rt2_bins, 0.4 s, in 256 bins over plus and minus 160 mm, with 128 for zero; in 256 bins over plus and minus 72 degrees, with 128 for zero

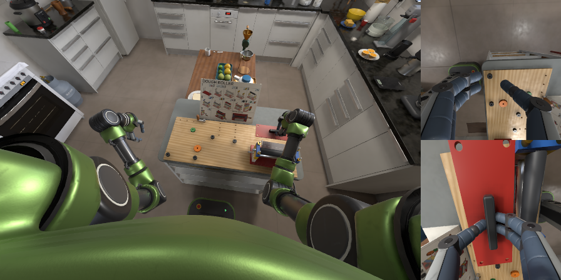R 590 -337 1105, 1 0 -100, -100 3 -1, 10, tips 0 -13 144, 12 14 146, -12 13 147. L 429 441 1162, 1 0 -100, 99 -13 1, 33, tips 0 25 145, 12 -24 147, -12 -24 147. Base. Head 8 62. Camera 99 9 1825, 46 6 -88, 13 -99 0

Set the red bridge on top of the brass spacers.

0 66 120 132 128 128 127 255 128 128 128 128 128 128 128 128 128 128 128 128 128 128 128 188 128 128 128 128 128 128 128 128 128 128 128 128 128 128
